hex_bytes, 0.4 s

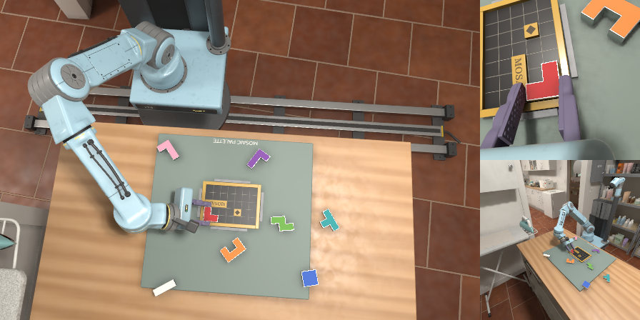R -100 991 58, 79 60 -6, -7 1 -100, 38. Base. Camera 1028, -1 98 22, 100 1 0

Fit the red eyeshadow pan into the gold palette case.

7FB7FA8017FD7EC7FC070800800800
